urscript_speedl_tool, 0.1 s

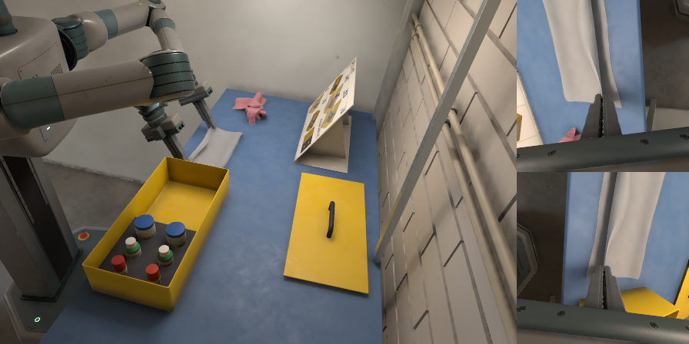R -199 736 929, 46 88 -12, 85 -48 -21, 3. L -134 736 1176, 47 88 -12, -85 48 21, 3. Base. Camera 765, 4 63 77, 100 -6 0

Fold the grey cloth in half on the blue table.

speedl(in_tool([0.000, 0.000, 0.000, 0.00, 0.00, 0.00]), a=5) # right
rq_move(207) # right
speedl(in_tool([0.000, 0.000, 0.000, 0.00, 0.00, 0.00]), a=5) # left
rq_move(214) # left
set_base([0.000, 0.000, 0.00])
